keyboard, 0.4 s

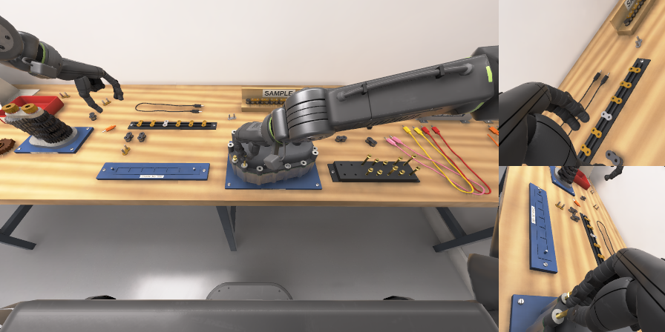R -9 347 292, -10 99 6, -80 -11 59, 0, tips 12 34 104, 19 42 105, 5 48 106, -9 36 47, -18 35 43. L -360 278 416, 1 100 0, -39 0 -92, 46, tips 13 -10 104, 20 -69 105, 5 -68 105, -8 -34 55, -18 -33 50. Base. Head 0 53. Camera 1349, 0 80 60, 100 0 0

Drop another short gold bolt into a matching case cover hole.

R> f10 s1 thumb -1 -2 1 middle 0 2 1
